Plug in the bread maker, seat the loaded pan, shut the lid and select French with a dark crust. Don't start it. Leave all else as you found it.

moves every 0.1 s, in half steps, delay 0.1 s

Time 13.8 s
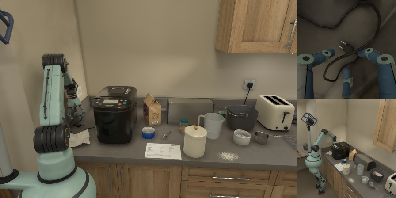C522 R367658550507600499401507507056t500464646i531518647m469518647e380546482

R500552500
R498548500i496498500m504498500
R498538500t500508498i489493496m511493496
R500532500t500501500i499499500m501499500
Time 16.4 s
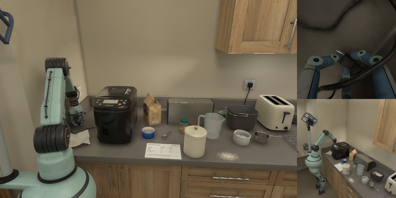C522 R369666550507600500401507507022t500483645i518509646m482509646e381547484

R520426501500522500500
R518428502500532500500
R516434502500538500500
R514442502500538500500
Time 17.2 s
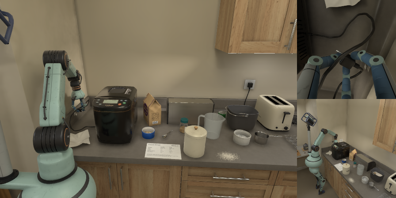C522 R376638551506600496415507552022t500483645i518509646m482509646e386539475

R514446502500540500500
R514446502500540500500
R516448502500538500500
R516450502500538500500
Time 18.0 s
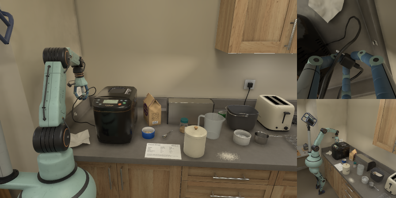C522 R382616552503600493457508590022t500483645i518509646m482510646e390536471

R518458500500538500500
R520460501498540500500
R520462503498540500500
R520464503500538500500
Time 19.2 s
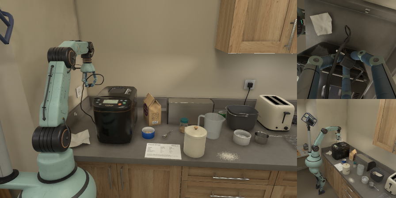C522 R395593553495600492541510591022t500483645i518509646m482510646e396536471

R526484500500538502500
R526490500500538502500
R529494498500538502500
R528498500500538502500
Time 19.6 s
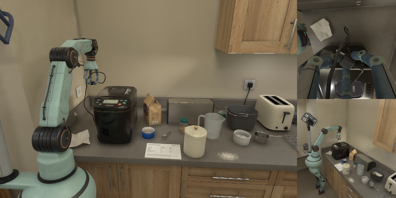C522 R401591553492599493565511575022t500483645i518509646m482510646e399536471

R530500500500538502500
R533506498502538502500
R533508498502538502500
R533508498502538502500
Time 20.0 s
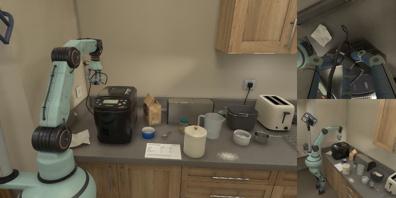C522 R408591553489599496584512554022t500483645i518509646m482510646e401535469

R533508498502538502500
R533508498501538504500
R533508498501538504500
R533510498502538502500
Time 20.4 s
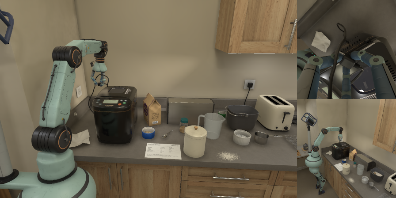C522 R414593552485599500595514528022t500483645i518509646m482510646e404534467

R533508498502538502500
R533508496500538502500
R533508498500538502500
R531510498502538502500
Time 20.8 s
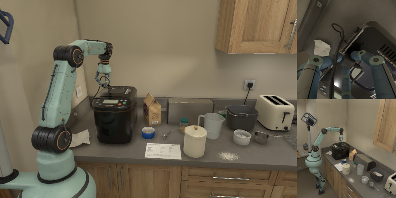C522 R421595552485599505599515503022t500483645i518509646m482510646e406533466

R528508500502534502500
R525506497502528502500
R512504500500516500500
R504500501
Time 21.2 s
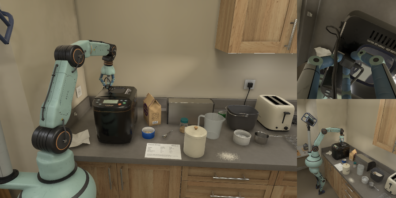C522 R427597552484598509596517477022t500483645i518509646m482510646e408533464

hold
hold
hold
R500504498
R500508500
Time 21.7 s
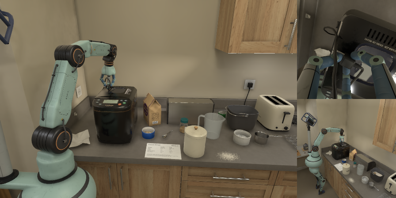C522 R427597552485598509596517476022t500483645i518509646m482510646e408533464

R500510500
R500510500
R500510500
R500510500
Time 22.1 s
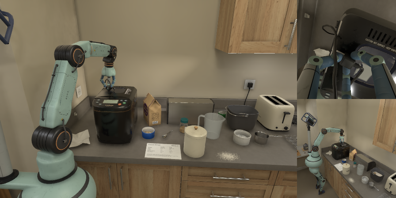C522 R427599552485598509596517476022t500483645i518509646m482510646e408533464

R500510500
R500500500
R500498502
hold
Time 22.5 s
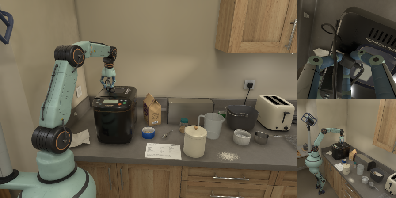C522 R427600552485598509596517476022t500483645i519508646m483510646e408533464

hold
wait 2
Rt500518491i473487484m526485484
R502500500501500504500t500514493i478490488m521488488
R502500498504502515500t500511495i482492491m517490491
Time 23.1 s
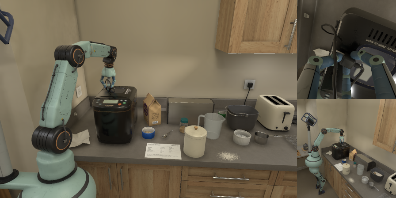C522 R427600552484598510596518477022t500483645i519508646m483510646e408533464

R505502497509502525500t500509497i484493493m515492493
R506502497512502534500t500507497i486494494m513493494
R506504497511502536500t500507497i487496495m511494495
R506504499511502536500t500507497i487497495m510494496
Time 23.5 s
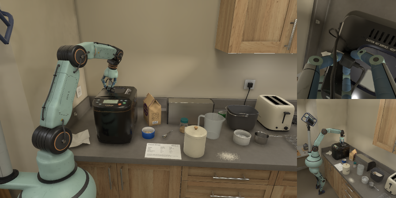C522 R428599551464592517589540477024t500481646i520507647m484509646e412533463

R506504499511502538500t500507497i488497495m509495496
R506506499511502538500t500506497i488498496m508495497
R506506499511502536500i489498496m508496497
R505506497511502538500t500507497
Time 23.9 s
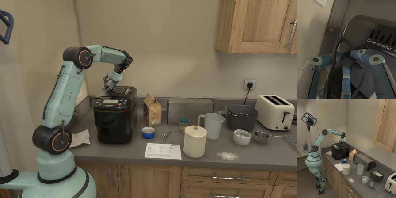C522 R428599552442578525575563481024t500479647i520506646m483508646e418535464

R506504497511502538500t500507497
R506504499512502534500m507497498
R504506499510502530500
R502506498506500519500i489500497
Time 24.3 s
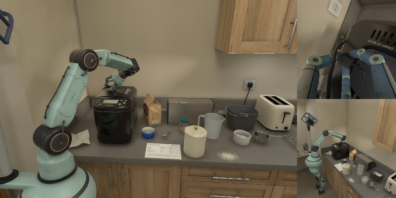C522 R429599551426560531558580486025t500479647i521505646m484507645e424538465

Rm507498498
hold
R500504500
Rt500510496i486499496m509497497
Rt500517492i478494490m518492491
Rt500525487i469489482m527487483
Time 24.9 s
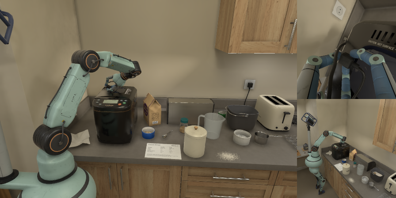C522 R429599551424557531556582486025t500478647i521505646m484507645e425539466

Rt500525486i468489480m527486482
Ri468489481
hold
hold
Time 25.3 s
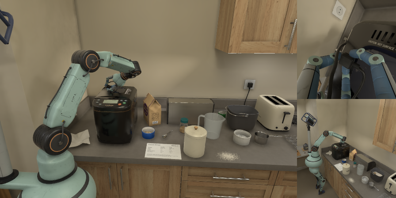C522 R429599551424557531556582486022t500480647i521504646m485507644e425539466

R500500500500500500500
hold
hold
hold
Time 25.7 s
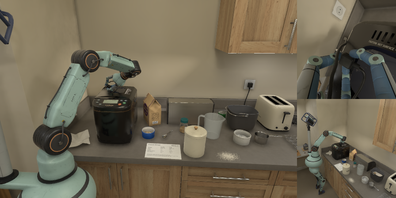C522 R429599551425558531557581486022t500480646i520504646m485507644e425539466

Ri470487481m526487483
Rt500520490i474489485m522489487
Rt500508495i487496494m509497495
Rt500497499i499504500m496504501
Rt500495500i503506501m493506502
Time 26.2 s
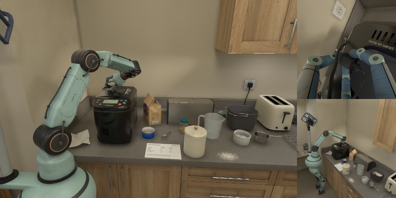C522 R429599551425558531557581486025t500478646i521504645m484507644e425539465

Rt500495500i503507501m493507503
Ri502507501m494506502
Ri500505500m495505502
Rt500499500m495506502
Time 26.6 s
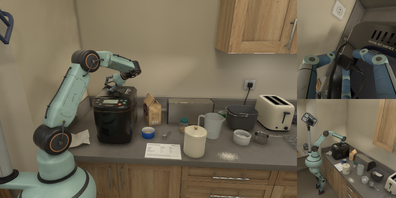C522 R429599551424557531556582486034t500474646i523512647m480510646e425539466

Ri499501500
hold
Rt500504499i495497499m503500500
Rt500508497i490494496m509496497
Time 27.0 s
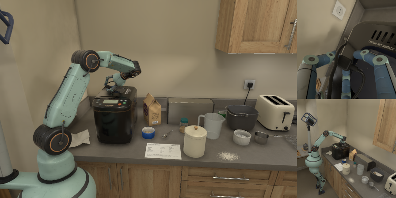C522 R429599551424557531556582486034t500474646i522513646m480510646e425539466

Rt500511496i486492494m513494495
R502498498496500501500t500507497i492495496m509496496
R503492496491500505500t500499500i503501500m498501500
R503490496491500505500t500492502i510506503m490505502
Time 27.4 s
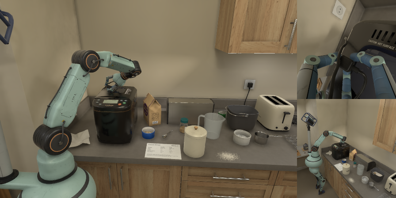C522 R429598551423557529555582484022t500478645i515509644m485509644e425539466

Rt500491502i512507503m488506502
Rt500491502i510506503m488506502
Rt500493501i505503501m494503501
Rm498501500
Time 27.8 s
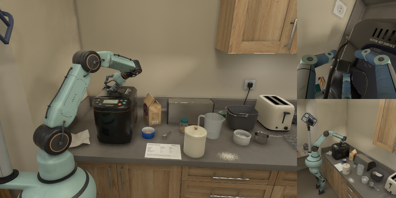C522 R429597551423557528554582482047t500468647i527515647m472516647e426540466

hold
hold
Rt500501500
Rt500502499m501499500
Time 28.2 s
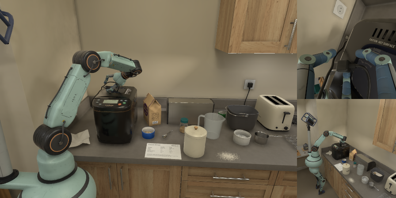C522 R429597551423557528554582482049t500466647i527516647m472516646e426540466

Rt500503499
hold
hold
hold
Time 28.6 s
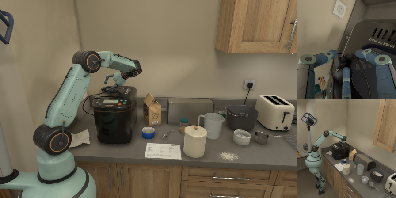C522 R429597551423557528554582482046t500468646i527516647m473515646e426540466

hold
hold
R498500500497492492500
R494498501494482483500
R490498503495476479500
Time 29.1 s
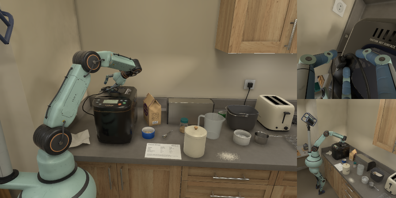C522 R429597550425562522560578484046t500469646i527516647m473515646e425540468

R490500503495474477500
R490500501497474477500
R490498501497474479500
R490498501497474479500
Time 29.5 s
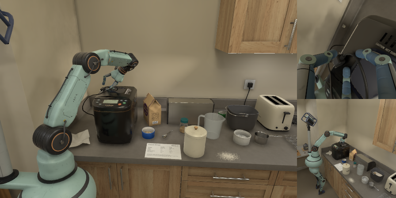C522 R427598550433574506574567495046t500469646i527516647m473515646e423543472

R490500501499474480500
R490500499500472482500
R490500497502472482500
R490500497502472484500
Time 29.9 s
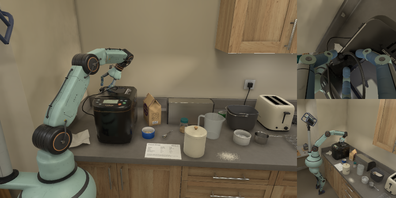C522 R425598550444583494582556512046t500469646i527516647m473515646e420544476

R491500495502470486500
R491502495501468490500
R493500495501468492500
R493500495501466494500
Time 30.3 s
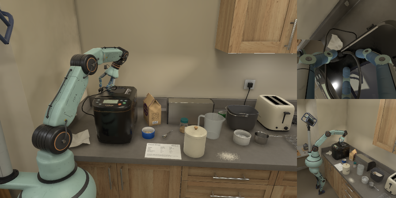C522 R423598548454587483581549532046t500469646i527516647m473515646e417546479

R495500493501466496500
R495502493500466500500
R495500493500468500500
R495502493500470500500
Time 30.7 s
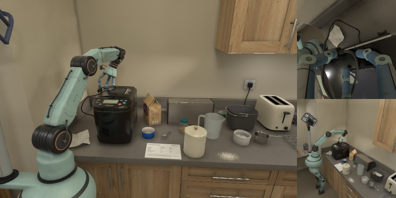C522 R422598547461588473572547551047t500469646i527516647m473515646e416548482

R495502493500474500500
R499500496498486500500
hold
R500500500i499499499
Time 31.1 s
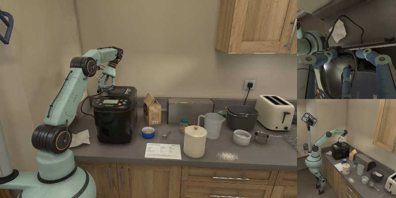C522 R422598546465588469565547559047t500469646i527516647m473515646e415549484

hold
R498500500500498500500
R488496502502494498500
R477492505505492497500
